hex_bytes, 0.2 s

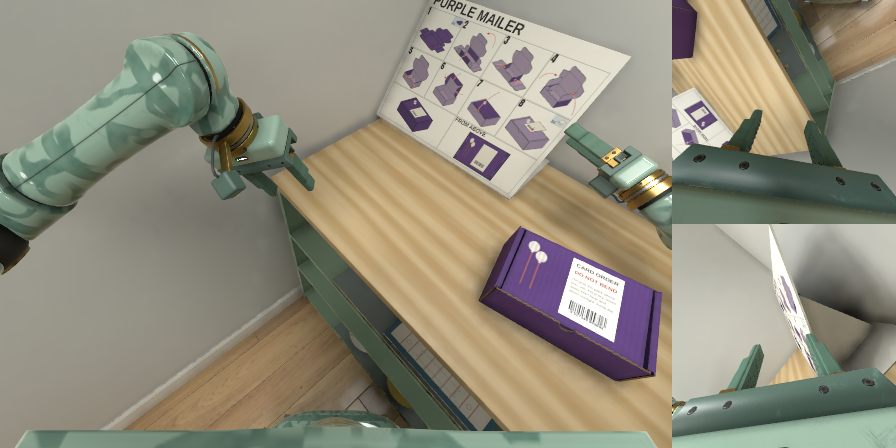R 435 341 431, -48 -7 87, 65 64 41, 60. L -76 346 318, 39 91 15, -92 37 15, 60. Base. Head 0 55. Camera 1306, 0 82 57, 100 0 0

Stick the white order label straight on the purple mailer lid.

83891079B8E66E670E72A80080080080080080074C800800800800800
